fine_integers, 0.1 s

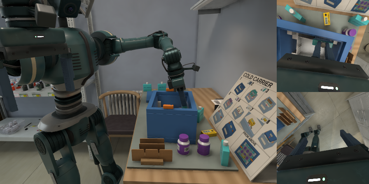R 354 -325 350, 0 0 -100, 0 -100 0, 110. L 498 188 165, 25 8 -97, 31 -95 0, 15. Base. Camera 676 -506 445, -48 82 -31, 87 49 -5
35390,-32495,34966,-31412,-30,16,11000,49846,18788,16478,-30338,-4741,-3999,1460,0,0,0

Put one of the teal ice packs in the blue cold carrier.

35382,-32505,34964,-31410,-30,15,11000,50314,18841,16159,-30313,-4623,-4067,22,-21,10,2
